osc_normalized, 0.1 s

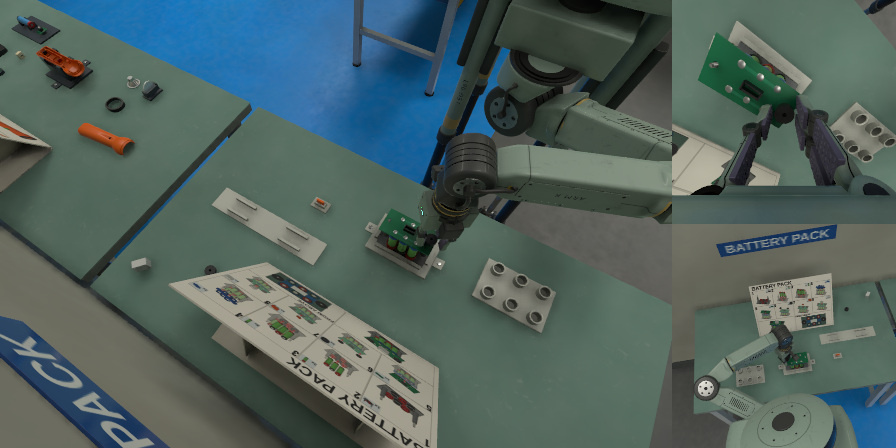R 554 -28 101, -1 0 -100, -58 81 0, 30. Base. Camera 893 -24 757, -36 -25 -90, -53 85 -3

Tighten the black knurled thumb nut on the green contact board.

[0.000, 0.000, 0.002, 0.004, 0.000, 0.360, 0.50, 0.000, 0.000, 0.000]
